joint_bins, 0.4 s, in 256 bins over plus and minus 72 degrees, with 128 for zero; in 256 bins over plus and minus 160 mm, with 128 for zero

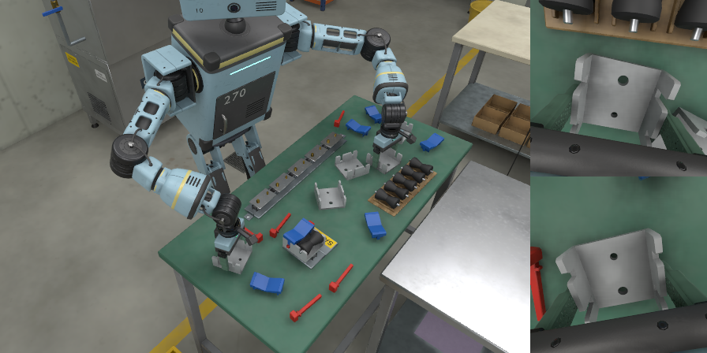R joints 102 56 -110 92 87 -67 8, 483 -368 23, 0 0 -100, 48 -88 0, 91. L joints 99 52 -104 90 85 -69 40, 500 336 24, 1 0 -100, 0 -100 0, 92. Torso joints 479. Base. Camera 1202 -788 1150, -57 44 -69, 63 77 -3

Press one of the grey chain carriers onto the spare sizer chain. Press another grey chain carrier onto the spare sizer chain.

131 130 130 133 128 123 126 185 131 130 130 131 129 124 129 185 128 128 128 128
